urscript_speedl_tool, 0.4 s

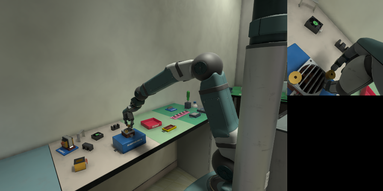R -107 363 808, 0 100 0, -69 0 72, 13, tips 13 27 124, 15 67 126, 6 43 74. Camera 469, -1 22 97, 100 5 0

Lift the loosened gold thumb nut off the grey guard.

speedl(in_tool([0.005, 0.000, -0.001, 0.00, 0.00, -0.02]), a=5)
rq_move(229)
set_thumb([0.004, 0.012, 0.001])
set_index([-0.001, -0.012, 0.001])
set_middle([0.000, 0.000, 0.000])
